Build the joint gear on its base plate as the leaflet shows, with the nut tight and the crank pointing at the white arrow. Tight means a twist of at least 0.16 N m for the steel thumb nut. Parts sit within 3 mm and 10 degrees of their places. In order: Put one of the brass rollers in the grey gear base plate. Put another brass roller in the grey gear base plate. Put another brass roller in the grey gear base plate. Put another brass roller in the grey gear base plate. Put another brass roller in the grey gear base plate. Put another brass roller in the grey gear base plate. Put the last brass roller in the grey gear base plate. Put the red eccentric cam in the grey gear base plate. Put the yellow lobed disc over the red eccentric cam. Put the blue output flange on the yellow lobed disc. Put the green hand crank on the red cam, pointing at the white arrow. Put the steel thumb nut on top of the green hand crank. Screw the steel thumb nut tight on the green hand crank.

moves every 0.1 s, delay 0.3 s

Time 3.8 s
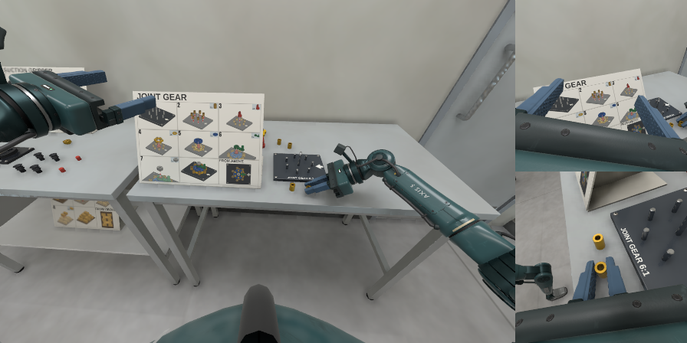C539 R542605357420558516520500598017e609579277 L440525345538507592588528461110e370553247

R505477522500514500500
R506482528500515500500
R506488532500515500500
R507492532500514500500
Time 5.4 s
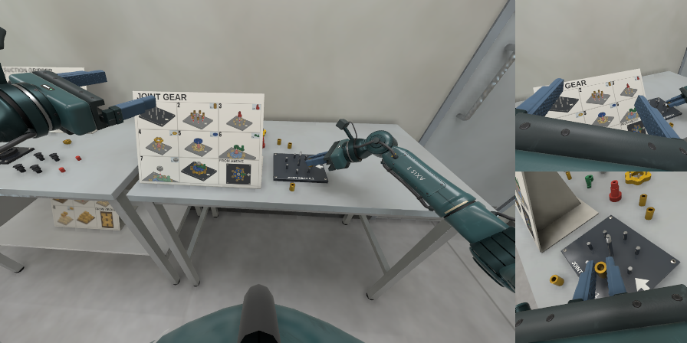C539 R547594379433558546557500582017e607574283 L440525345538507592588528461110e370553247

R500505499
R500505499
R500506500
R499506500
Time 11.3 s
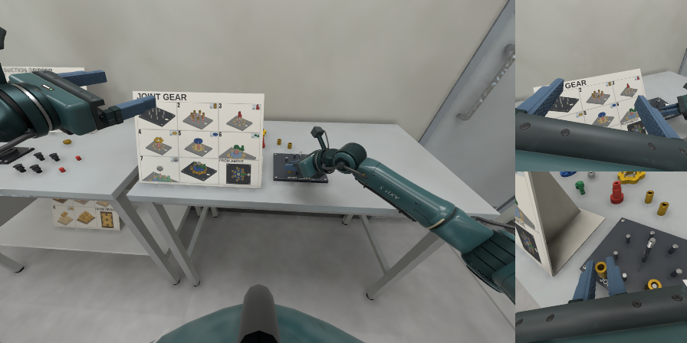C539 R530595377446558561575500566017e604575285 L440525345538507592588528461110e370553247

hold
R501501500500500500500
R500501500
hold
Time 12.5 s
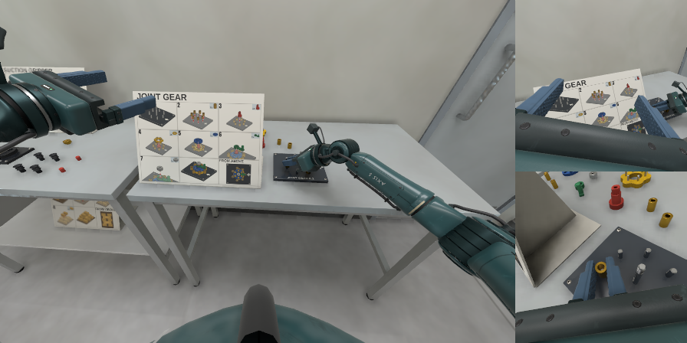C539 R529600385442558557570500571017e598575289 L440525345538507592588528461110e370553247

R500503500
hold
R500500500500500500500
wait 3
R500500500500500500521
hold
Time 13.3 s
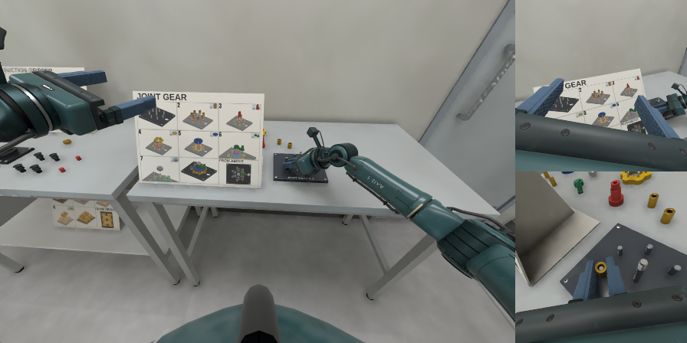C539 R529602385442558557570500571017e598576289 L440525345538507592588528461110e370553248

hold
hold
hold
hold
R501499500
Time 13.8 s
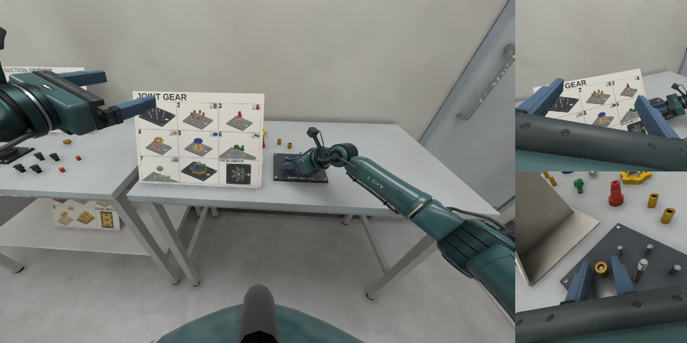C539 R529602385442558557570500571036e598576289 L440525345538507592588528461110e370553247

R509490491499499499500
R519477481
R529477472500499500500
R534486466
R537493464500498500500
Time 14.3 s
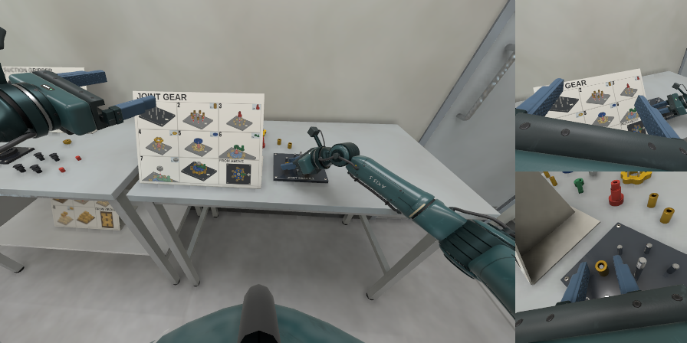C540 R531600384442558557570500572038e600576288 L440525345538507592588528461110e370553247

R537493464
R538492464499498500500
R538491464
R538488465
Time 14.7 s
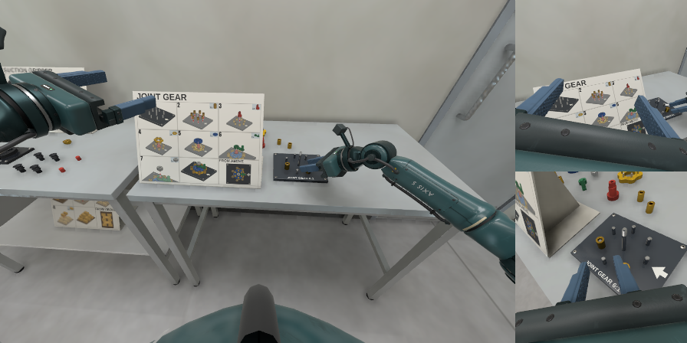C539 R545593370441558556569499573038e616572275 L440525345538507592588528461110e370553247

R538486466500498501500
R538484467
R538483468500498500500
R533486472
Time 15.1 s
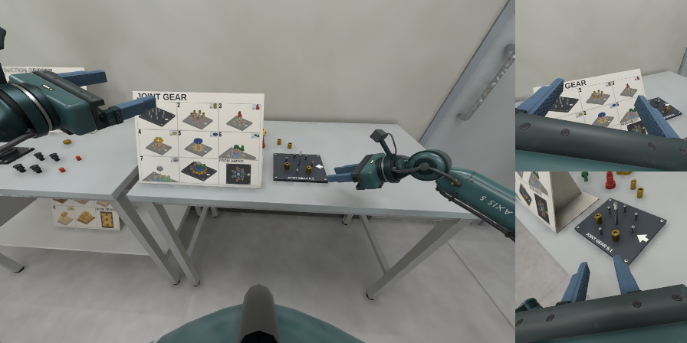C539 R561588354441559555568500574038e629563257 L440525345538507592588528461110e370553247

R526491477499499500500
R516495487
hold
hold
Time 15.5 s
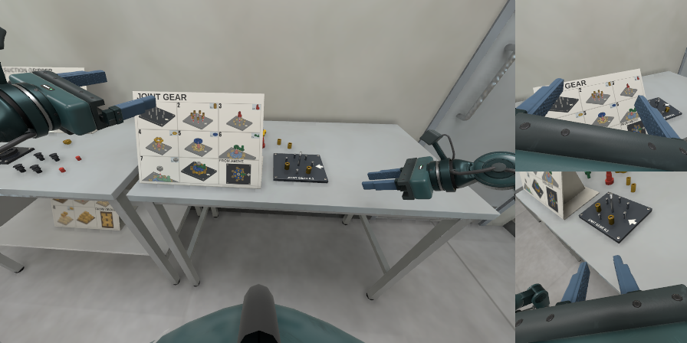C539 R577582340439559554566500575038e636545240 L440525345538507592588528461110e370553248

hold
hold
B504498505
B513496514
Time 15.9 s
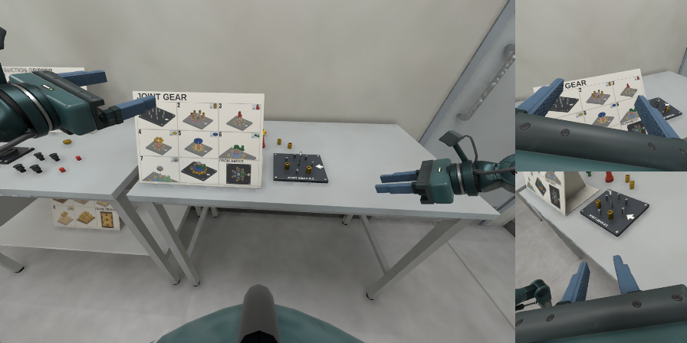C539 R581581336439559553565500576038e637539236 L440525345538507592588528461110e370553247

B525492526
B536489537
B544486547
B551485555
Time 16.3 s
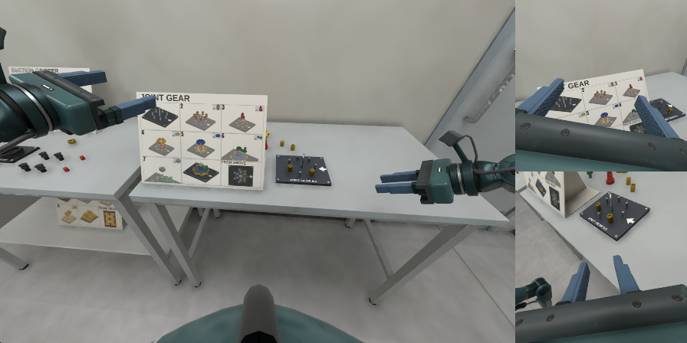C539 R581580337439559553566500576038e637539234 L440524345538507592588528462110e370553248

R500500500 B557484560
B560483563
B561482565
B560483564
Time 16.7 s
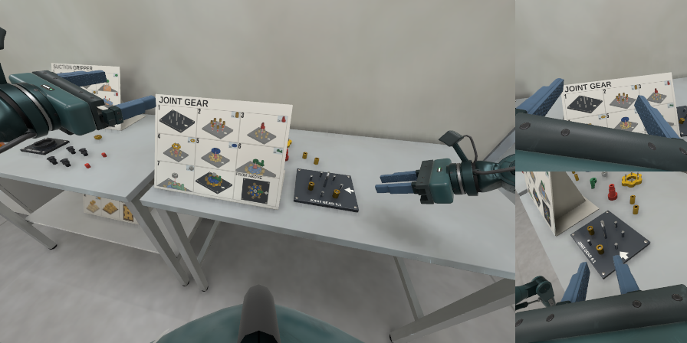C539 R581580336439559553565500576038e636539230 L440524345538507592588528461110e369553248

B557484561
B553485556
B546486549
B536489539
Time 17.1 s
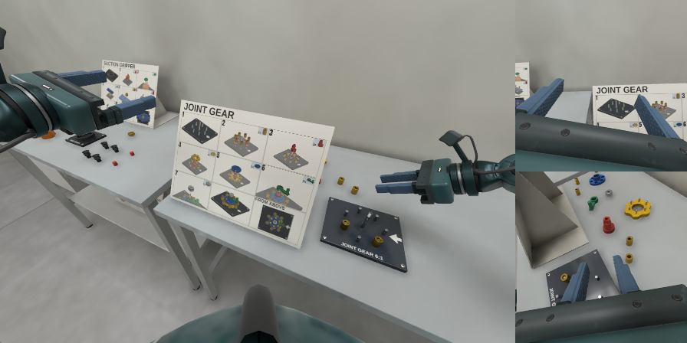C539 R581581336439559553565500576038e636539230 L440525345538507592588528461110e369553247

R500499499501500500500 B526492529
B516495518
hold
hold
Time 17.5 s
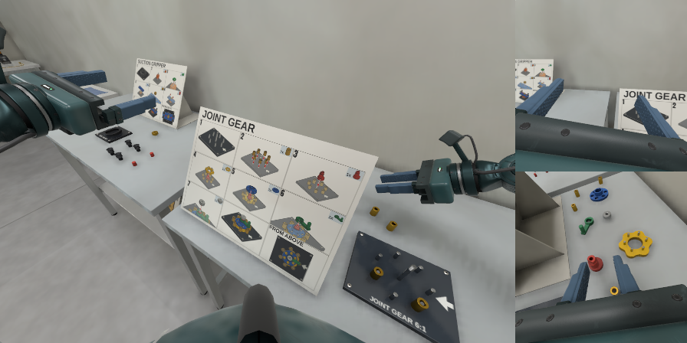C540 R581581336439559553565501576038e636539233 L440525345538507592588528461110e369553247

hold
hold
hold
hold
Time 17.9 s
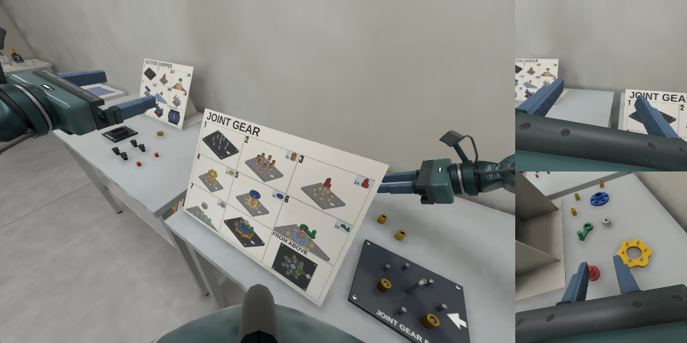C539 R581581336439559553565500576038e637539236 L440525345538507592588528461110e370553247

R497499501500500500503
R483496509500497500500
R468494518500494500500
R460505523500494500500
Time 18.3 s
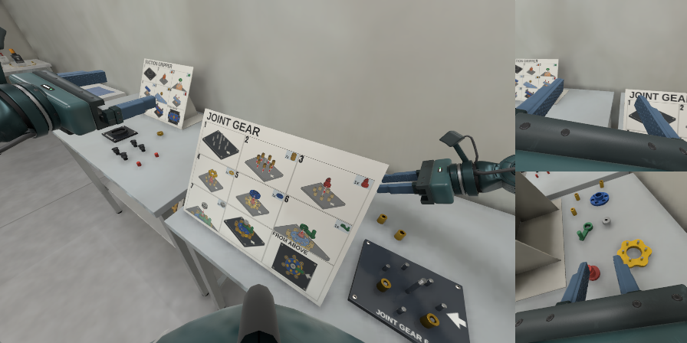C539 R581580336439559553565500576039e637539236 L440525345538507592588528461110e370553248

R457517524500494500500
R456522523501494501500
R455521522501494501500
R453519521500493500500
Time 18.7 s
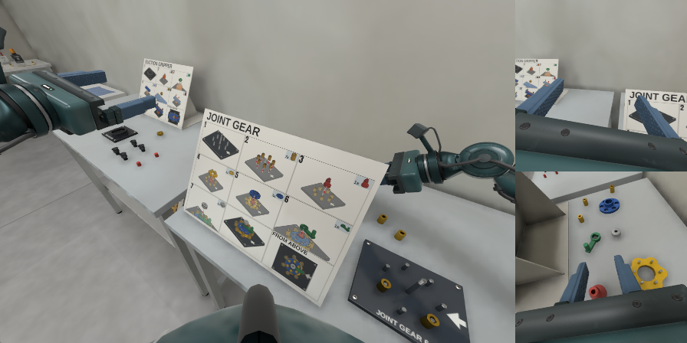C539 R567582344435559548559500581041e634554247 L440525345538507592588528461110e370553247

R452516520500493500500
R451512519501494500500
R450510519501494500500
R450509519500494500500
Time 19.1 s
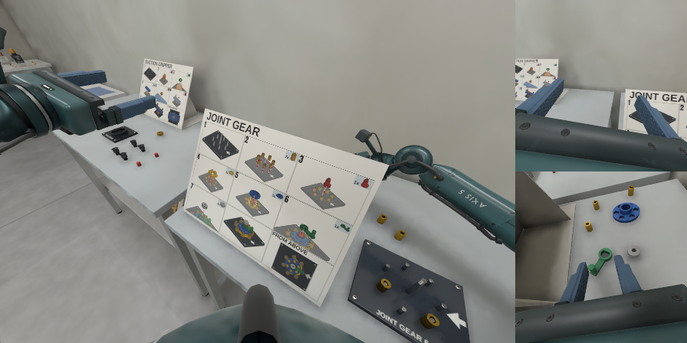C539 R546590354429558541550500587041e623570265 L440525345538507592588528461110e370553248

R452509517500494500500
R459509514501495500500
R469508511500496500500
R484505506
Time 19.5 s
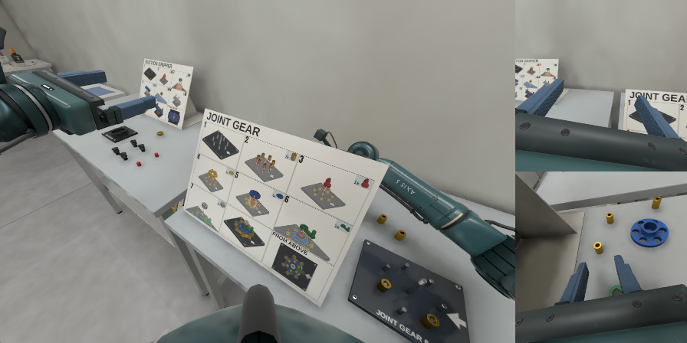C539 R524595363426558534541500591041e608576281 L440525345538507592588528462110e370553247

R496502502
hold
hold
R497508501
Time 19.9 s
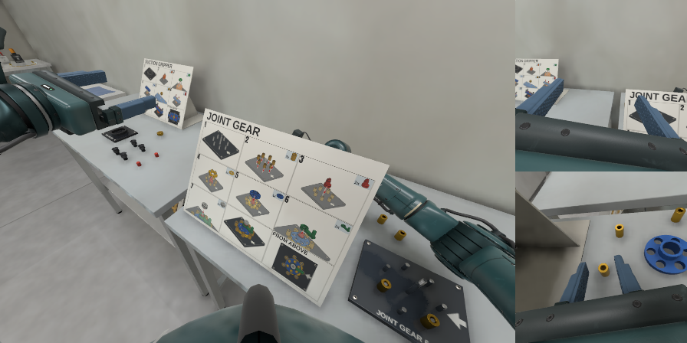C539 R513598367424558530537500593041e596578289 L440525345538507592588528461110e370553247

R494516502
R494518502
R495515501
R497508501
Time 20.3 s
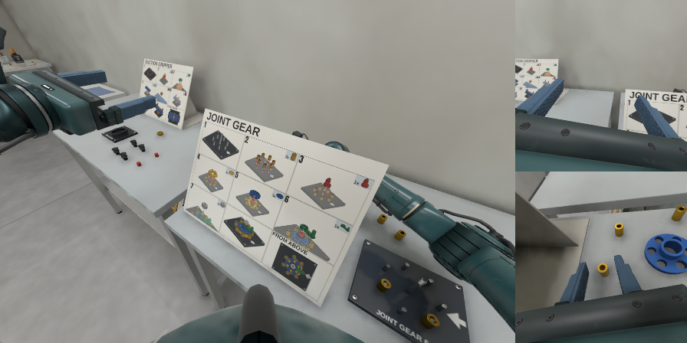C539 R512600367424558530537500593041e596579289 L440525345538507592588528461110e370553248

hold
hold
hold
R500500500501500500460
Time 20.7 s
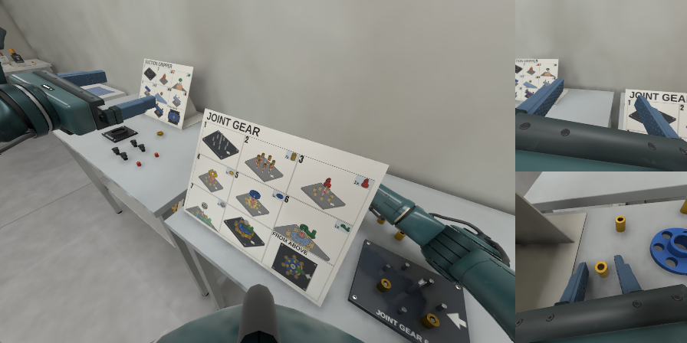C539 R510605368424558530537500593041e593581289 L440525345538507592588528461110e370553247

hold
hold
hold
hold
hold
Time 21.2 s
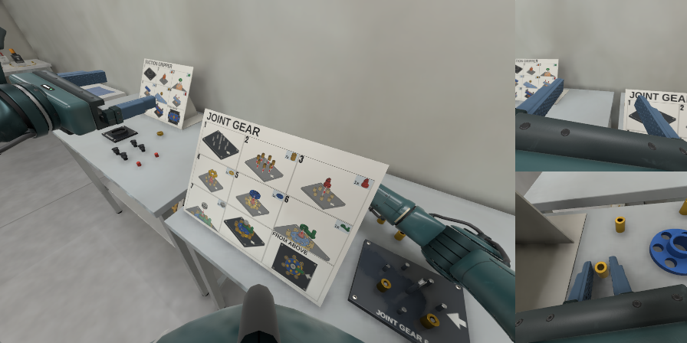C539 R510605368424557531537499593021e593581289 L440525345538507592588528461110e370553248

R502488500
R504465499499501500500
R507449498500502500500
R511447497500503500500
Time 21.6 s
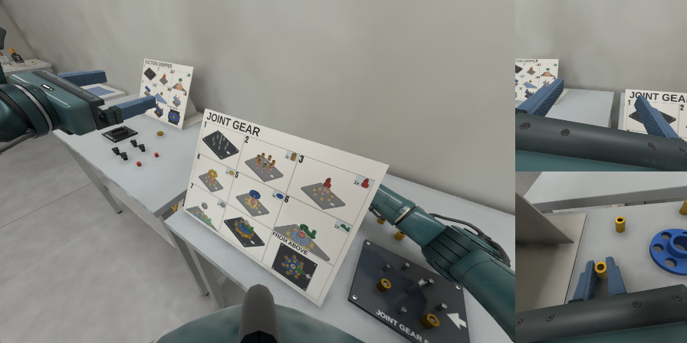C539 R510605368424558530537500593017e593581289 L440525345538507592588528461110e370553247

R517449495499504499500
R523452493499505499500
R528456490499506499500
R533460486499508498500
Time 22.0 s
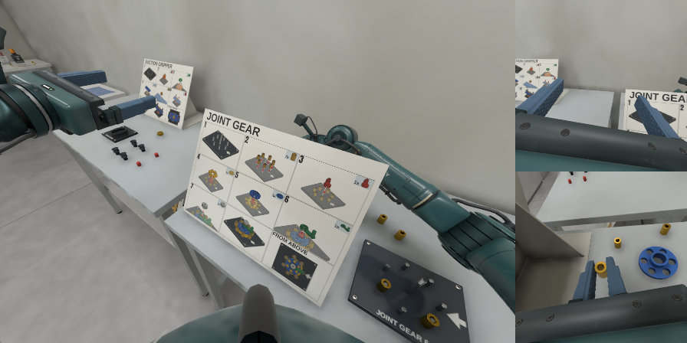C539 R515583367426558533541500591017e598573291 L440525345538507592588528461110e370553247

R537466483499509498500
R541471481499509498500
R543476478498509498500
R544480476498510497500
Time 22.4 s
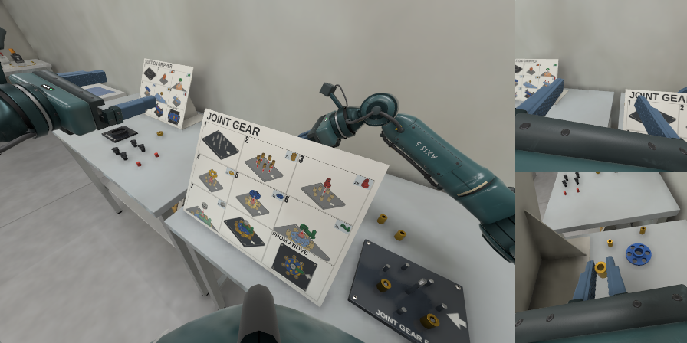C539 R528565361431560540551500586017e608564288 L440525345538507592588528461110e370553247

R545484474497510497500
R546488472497509498500
R546491471498509498500
R546494470498509497500
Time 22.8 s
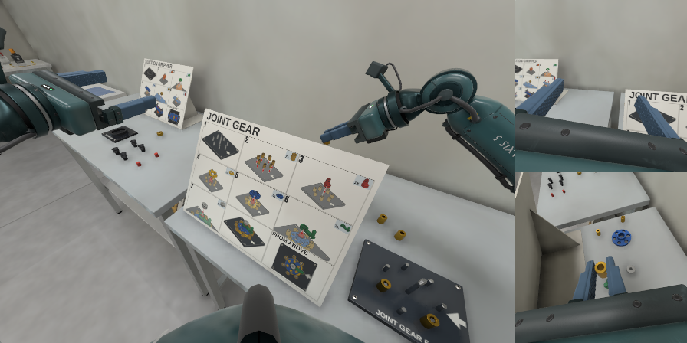C539 R547554351440564549563500578017e621557276 L440525345538507592588528461110e370553247

R545496469497508498500
R544499468497508498500
R544502466498507498500
R542504464498506499500e498452428
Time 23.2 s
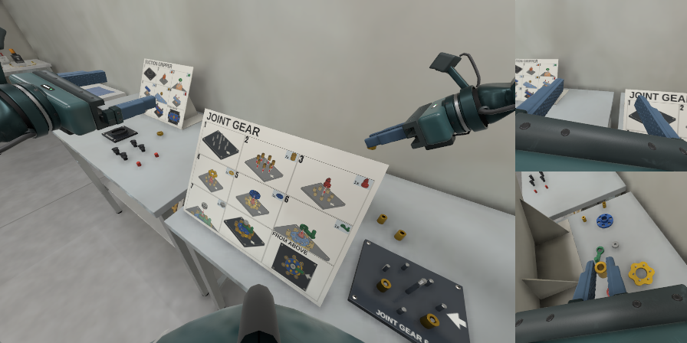C539 R567551337450567554573499568017e633549256 L440525345538507592588528461110e370553247

R540507463498505499500e489460433
R539511463498504499500e484472439
R536516462e481482446
R530521461e481494451
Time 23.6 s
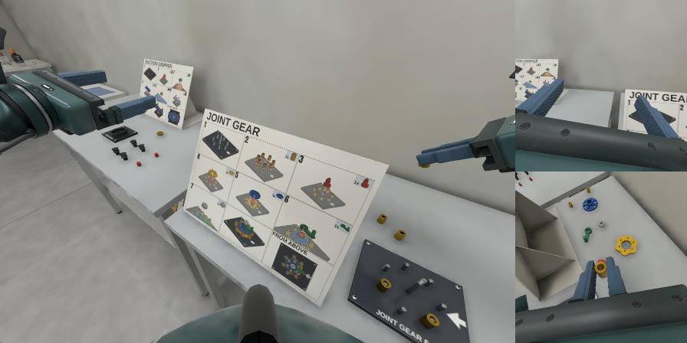C539 R586552322457570557580500560017e636530226 L440525345538507592588528461110e370553248

R521528462501496500500
R510536465502491502500
R496542472503488503500
R483545481504485504500
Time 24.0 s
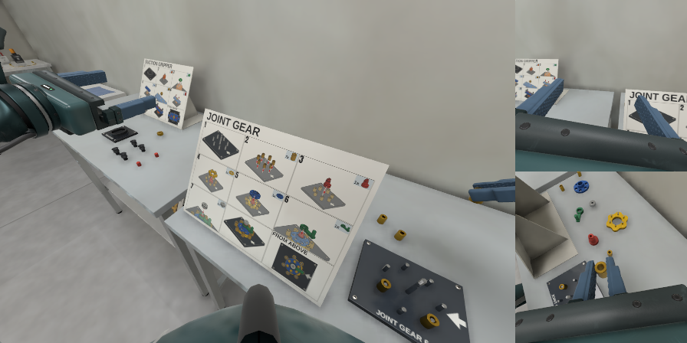C539 R600560305459571558581500558017e628522201 L440525345538507592588528461110e370553247

R473544490505484505500
R467542497504483505500
R467538501503485504500
R472532504503490503500
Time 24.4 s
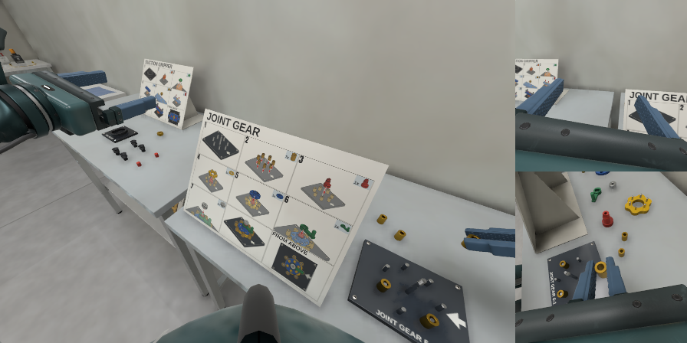C539 R596579294444564552569500573017e624528192 L440525345538507592588528461110e370553247

R482522503502494502500
R493509501
hold
R500500500
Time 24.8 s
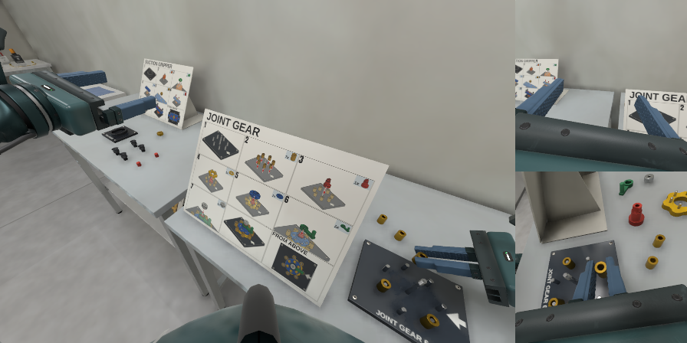C539 R583594295431558544553500585017e630534201 L440525345538507592588528461110e370553247

hold
R500501500
R499502500
R499507500
R499513500e502505503
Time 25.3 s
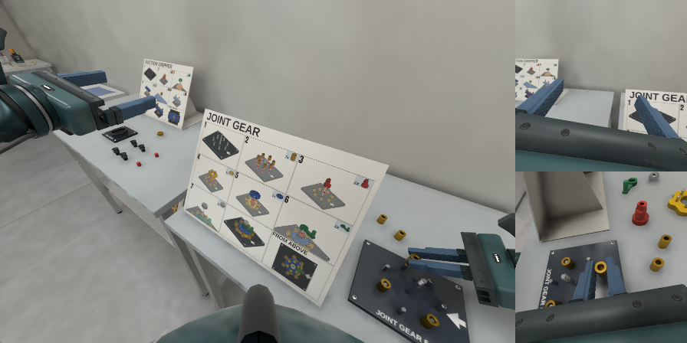C539 R582595295430558543552500585017e631535203 L440525345538507592588528461110e370553247

R500515500
R500514500
R500509500
R500504500
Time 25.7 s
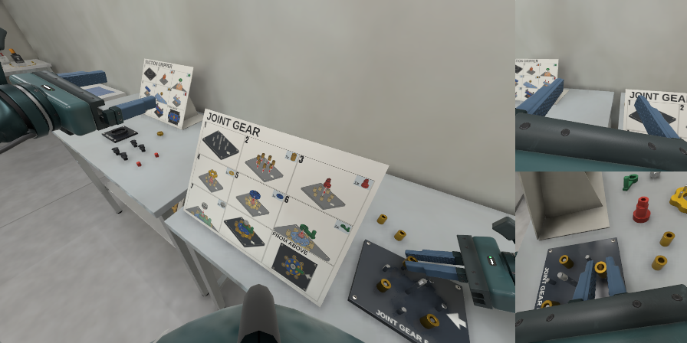C539 R582599295430558543552500585017e632536205 L440525345538507592588528461110e370553247

hold
hold
R500501500500500500521
hold
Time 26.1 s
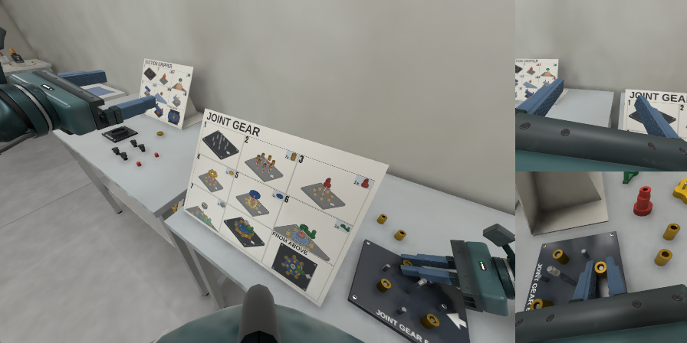C539 R582603296430557543552500585017e632537206 L440525345538507592588528461110e370553247

hold
hold
R499496502
R492481510
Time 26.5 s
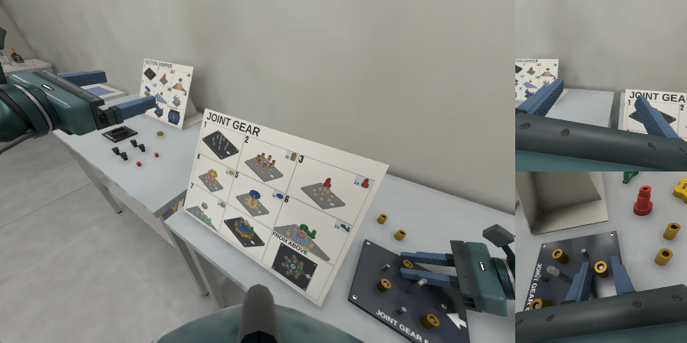C539 R582603296430557543552500585035e632537206 L440525345538507592588528461110e370553247

R483469520
R474476530500499500500
R469488539
R466497542
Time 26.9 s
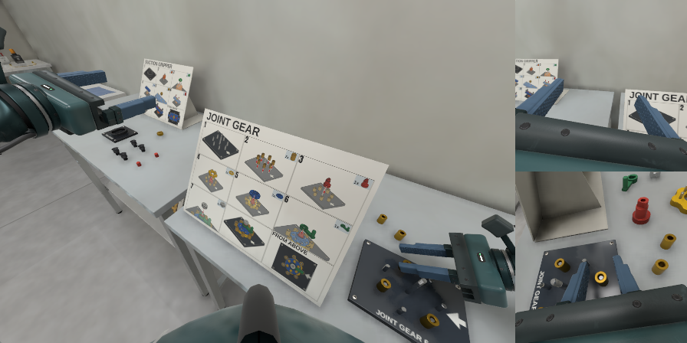C539 R580597299430557543552500585038e633536207 L440525345538507592588528461110e370553247

R465501542
R465502542500500500500
R466502543500499500500
R466503543
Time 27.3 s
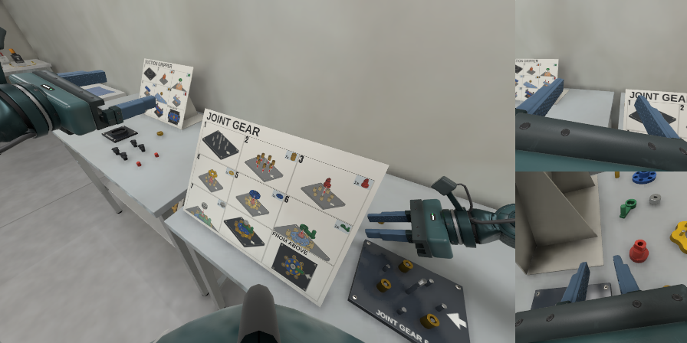C539 R566593315430557542551500586038e637538225 L440525345538507592588528461110e370553247

R466503543e485506556
R466502543
R467502543501500499500
R467503542
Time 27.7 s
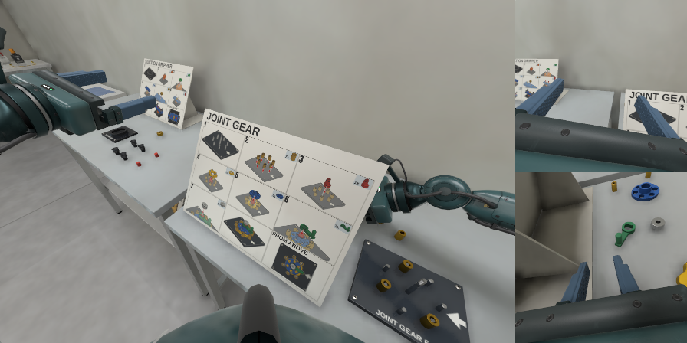C539 R550593334429557541550501586038e635545251 L440525345538507592588528461110e370553247

R467503542
R466503542500499500500
R466503542
R464503541501500499500
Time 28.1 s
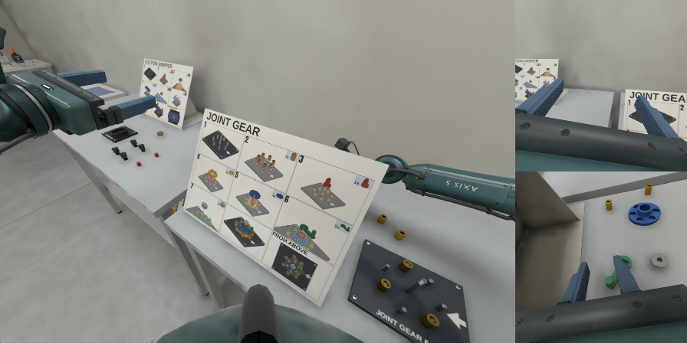C539 R535594353429557541550500587038e625547274 L440525345538507592588528462110e370553247

R462504538501500499500
R459504534
R457504530
R463506524501500499500
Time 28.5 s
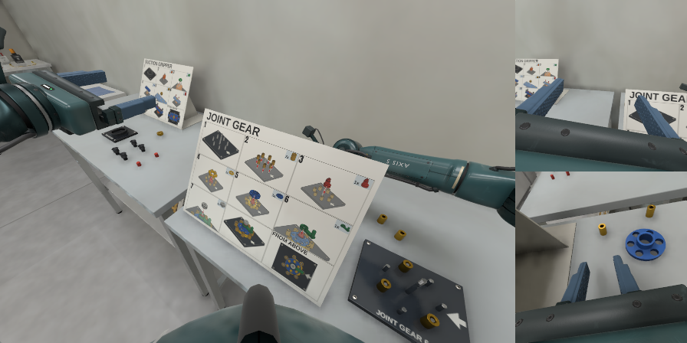C539 R518595371428557539548500588038e608550292 L440525345538507592588528462110e370553247

R472507517
R486505509
R497502504
R501501501500500500500
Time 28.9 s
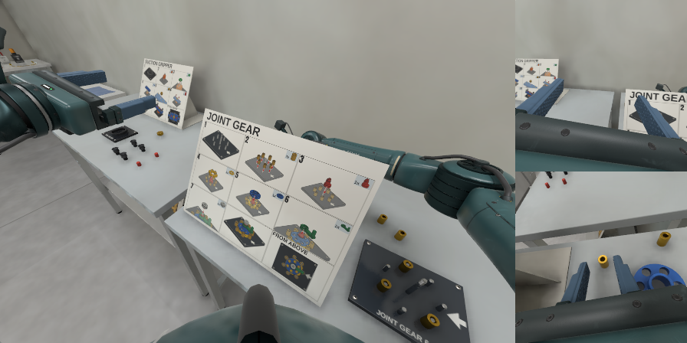C539 R501597383428557539548500588038e589554303 L440525345538507592588528462110e370553247

hold
hold
R497509502
R494517503
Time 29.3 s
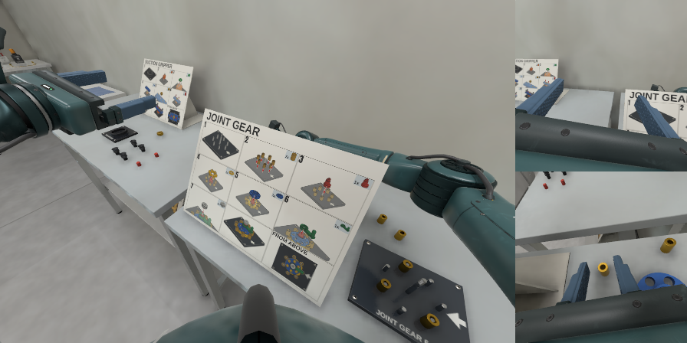C539 R498598385428557539548500588038e583555305 L440524345538507592588528461110e370553247

R493518503
R495513503
R497508502
hold
